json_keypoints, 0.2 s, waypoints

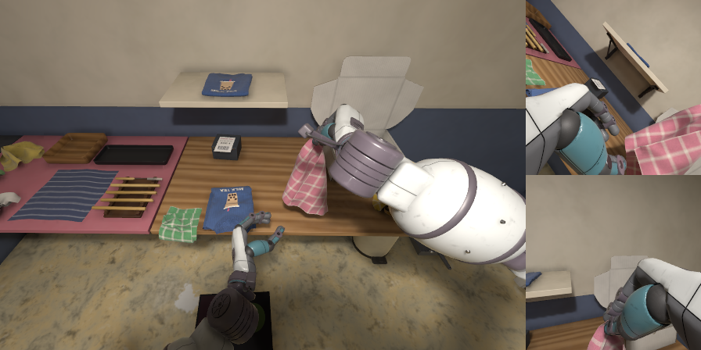R 674 -147 1162, 62 26 -74, 72 -55 42, 0, tips 21 48 155, 30 62 154, 6 63 156. L 561 -26 940, 66 -73 -15, -74 -67 -2, 34, tips 21 -31 153, 30 -85 154, 6 -85 155. Base. Head 0 43. Camera 165 0 1504, 73 0 -68, 0 -100 0
{"right": {"points": [599.4, -178.7, 1250.1, 667.1, -141.9, 1157.5, 681.5, -153.0, 1165.8], "thumb": [20.8, 48.0, 154.9], "index": [30.3, 61.7, 154.5], "middle": [6.2, 63.1, 155.8]}, "left": {"points": [481.4, 62.1, 958.3, 540.9, -43.8, 939.3, 580.9, -7.8, 940.2], "thumb": [21.3, -30.9, 153.0], "index": [29.8, -84.9, 154.3], "middle": [5.8, -85.5, 154.9]}, "base": [0.0, 0.0, 0.000], "head": [-0.001, 0.752]}

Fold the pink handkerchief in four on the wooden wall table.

{"right": {"points": [599.4, -177.9, 1250.0, 666.9, -141.2, 1157.3, 681.3, -152.2, 1165.6], "thumb": [22.6, 69.2, 148.0], "index": [29.7, 54.3, 151.0], "middle": [6.3, 56.0, 152.6]}, "left": {"points": [482.1, 61.5, 959.1, 541.2, -44.6, 939.2, 581.4, -8.4, 939.8], "thumb": [21.5, -30.8, 153.0], "index": [29.9, -85.2, 154.4], "middle": [5.8, -85.5, 154.2]}, "base": [0.0, 0.6, 0.000], "head": [-0.003, 0.752]}
